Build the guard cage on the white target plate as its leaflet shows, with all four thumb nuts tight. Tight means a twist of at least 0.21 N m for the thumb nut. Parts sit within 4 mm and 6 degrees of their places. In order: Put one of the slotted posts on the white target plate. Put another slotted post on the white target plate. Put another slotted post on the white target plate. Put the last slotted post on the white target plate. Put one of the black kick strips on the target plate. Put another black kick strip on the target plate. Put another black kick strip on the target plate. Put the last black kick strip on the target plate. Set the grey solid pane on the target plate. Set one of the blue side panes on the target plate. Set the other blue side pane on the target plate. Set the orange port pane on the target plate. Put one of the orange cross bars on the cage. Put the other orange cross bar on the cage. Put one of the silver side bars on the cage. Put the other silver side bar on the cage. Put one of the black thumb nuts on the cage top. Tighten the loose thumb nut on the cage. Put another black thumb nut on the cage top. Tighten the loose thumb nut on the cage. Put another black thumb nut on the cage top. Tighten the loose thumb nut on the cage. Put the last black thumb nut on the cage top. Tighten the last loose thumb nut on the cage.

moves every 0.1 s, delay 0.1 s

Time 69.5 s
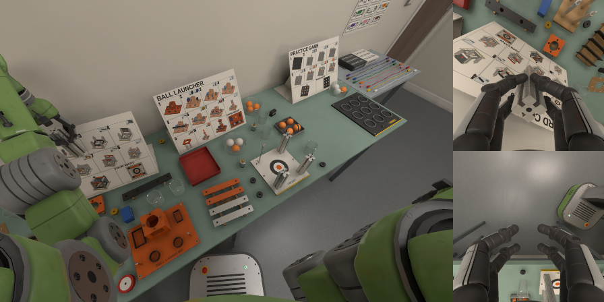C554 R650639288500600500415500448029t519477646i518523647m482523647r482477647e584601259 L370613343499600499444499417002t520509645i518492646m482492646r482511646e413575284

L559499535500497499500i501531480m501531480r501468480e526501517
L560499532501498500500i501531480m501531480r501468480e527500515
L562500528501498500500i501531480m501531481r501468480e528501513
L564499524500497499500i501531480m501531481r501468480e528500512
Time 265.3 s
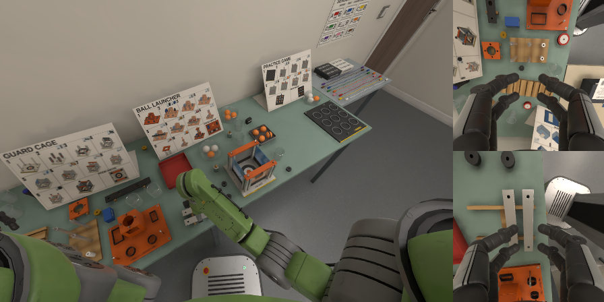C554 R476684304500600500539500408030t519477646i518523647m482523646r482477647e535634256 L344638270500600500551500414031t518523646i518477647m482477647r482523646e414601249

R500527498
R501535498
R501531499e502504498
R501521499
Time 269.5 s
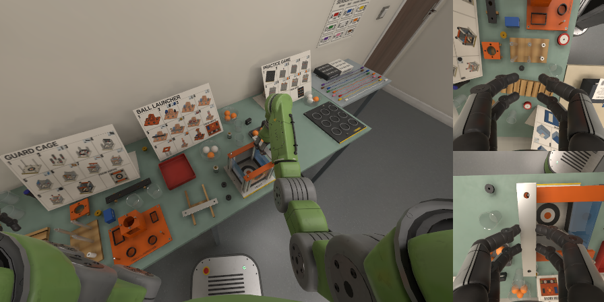C554 R546665369500600499414499449020t519482646i518517646m482518645r482482646e548620294 L344639269500600500551500414031t518523646i518477647m482477647r482523646e413603249

hold
hold
R501500499
R501500499
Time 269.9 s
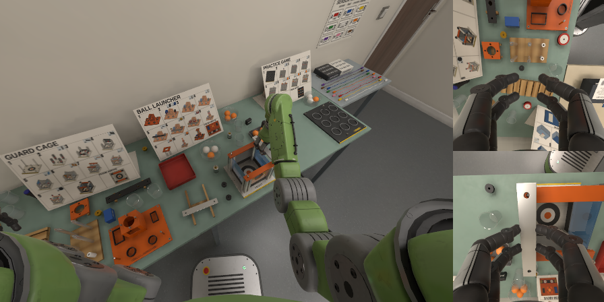C554 R546665369500600500414500449020t519482646i518517646m482518645r482482646e548620294 L344639269500600500551500414031t518523646i518477647m482477647r482523646e413603249

R501500499
hold
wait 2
R500500497
R500501497500501499500
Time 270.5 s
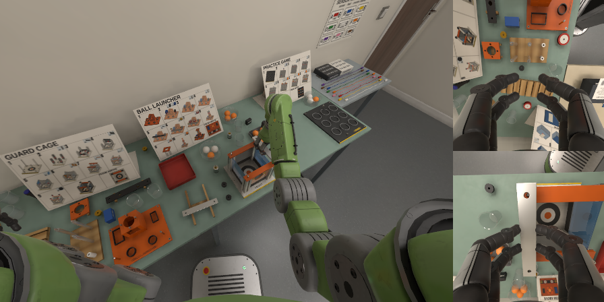C554 R546666369500600500414500449020t519482646i518517646m482518645r482482646e548620294 L344639269500600500551500414031t518523646i518477647m482477647r482523646e413603249

R501503498
R501505499
R501505499
R501505499
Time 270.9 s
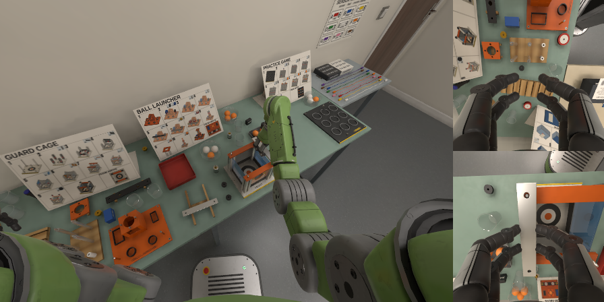C554 R546668368501600500413500450020t519482646i518517646m482518645r482482646e548621293 L344639269500600500551500414031t518523646i518477647m482477647r482523646e413603249

R501505499
R502504498
R503503498
R502502499
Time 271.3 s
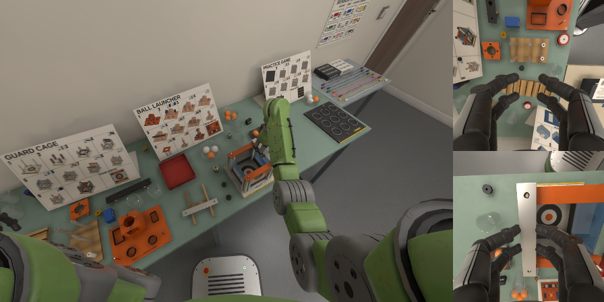C554 R546670368501600500413500450020t519482646i518517646m482518645r482482646e548622293 L344639269500600500551500414031t518523646i518477647m482477647r482523646e413603249

R499502499
R498502499
R501502499
R502501499
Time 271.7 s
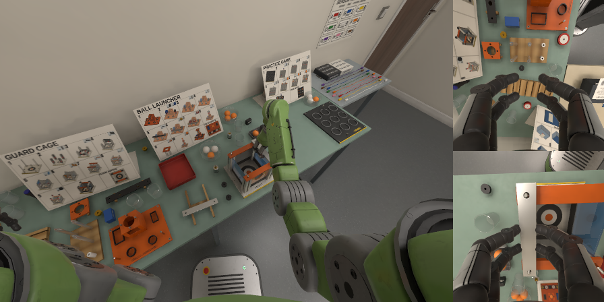C554 R546671368501600500413500450019t519482646i518517646m482518645r482482646e548623293 L344639269500600500551500414031t518523646i518477647m482477647r482523646e413603249

hold
hold
R501499499
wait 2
R501501499
R501503499
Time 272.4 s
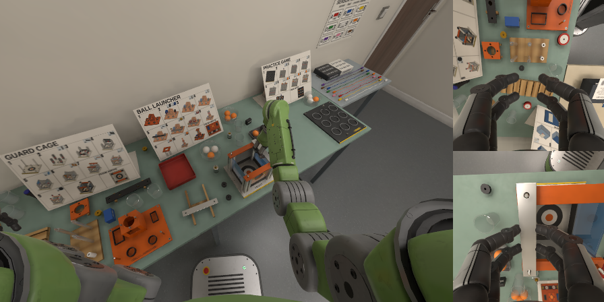C554 R546672368501600500413500450019t519482646i518517646m482518645r482482646e548623293 L344639269500600500551500414031t518523646i518477647m482477647r482523646e413603249

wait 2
Rt500518492i500475489m500475489r500526488
R501499499t500506498i500491497m500491497r500509497
Rt500499500i500501500m500501500r500499500
Rt500499500i500501500m500501500r500499500
Rt500498500i500501500m500501500r500499500
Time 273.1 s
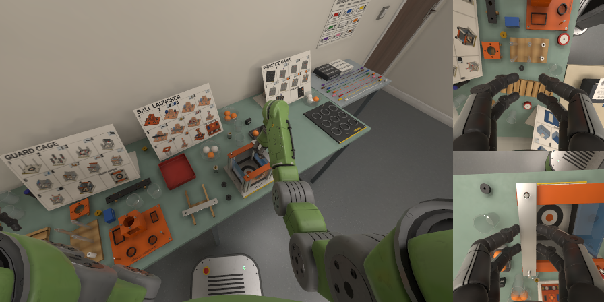C554 R546672368501600500413500450023t519480646i518519646m482519646r482480646e548623293 L344639269500600500551500414031t518523646i518477647m482477647r482523646e413603249

R501498499i500501500m500501500r500499500
R501492499t500499500
R501484498
R498479496500498501500
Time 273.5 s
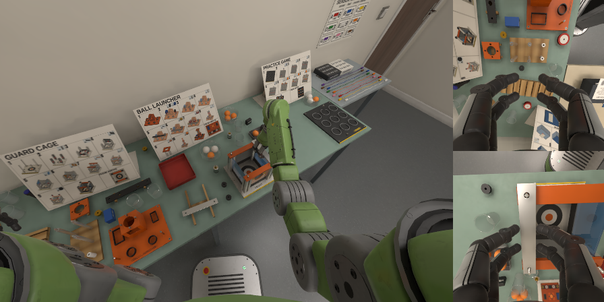C554 R546670368501600500413500450026t519479646i518520646m482521646r482479646e548623293 L344639269500600500551500414031t518523646i518477647m482477647r482523646e413603249

R492479493500495501500t500499500i500502500m500502500r500498500
R480486484500489500500
R467494474500482500500t500499500i500502500
R456497466500476500500i500502500m500501500r500499500
